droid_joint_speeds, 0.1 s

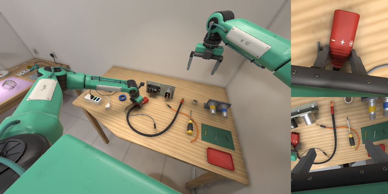R joints 99 11 -82 62 -87 102 -128, 705 -30 348, 0 0 -100, 0 -100 0, 110. L joints 79 53 -105 99 71 -54 28, 614 299 19, 24 -10 -97, -41 -91 -1, 44. Torso joints 748. Camera 131 35 651, 64 28 -71, 40 -92 0

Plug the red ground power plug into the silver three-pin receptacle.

[0.00, 0.00, 0.00, 0.01, 0.00, 0.00, 0.00, 0.00, 0.04, 0.05, 0.04, 0.07, 0.05, -0.03, -0.01, 0.68, 0.001]
